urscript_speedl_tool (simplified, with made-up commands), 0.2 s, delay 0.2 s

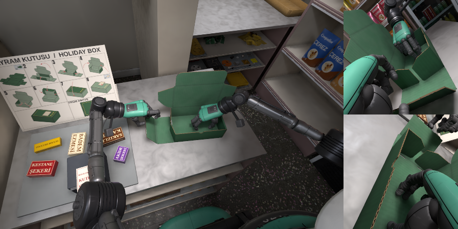R 183 679 421, -1 100 1, -100 -1 -4, 47, tips 15 16 124, 24 77 125, 6 78 125, -10 40 66, -21 39 60. L -55 629 410, 44 89 12, -86 46 -22, 28, tips 16 -19 106, 16 -78 108, 6 -44 74, -10 -40 66, -21 -39 60. Base. Camera 696, 4 81 58, 100 -5 0

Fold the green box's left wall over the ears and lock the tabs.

right: speedl(in_tool([0.000, 0.000, 0.000, 0.00, 0.00, 0.00]), a=5)
right: rq_move(172)
right: set_thumb([0.000, 0.000, 0.000])
right: set_index([0.000, 0.000, 0.000])
right: set_middle([-0.005, -0.001, 0.000])
right: set_ring([0.000, 0.000, 0.000])
right: set_little([0.000, 0.000, 0.000])
left: speedl(in_tool([0.006, -0.026, 0.002, 0.44, 0.01, 0.00]), a=5)
left: rq_move(178)
left: set_thumb([-0.003, 0.006, 0.001])
left: set_index([0.000, 0.000, 0.000])
left: set_middle([0.000, 0.000, 0.000])
left: set_ring([0.000, 0.000, 0.000])
left: set_little([0.000, 0.000, 0.000])
set_base([0.000, 0.000, 0.00])
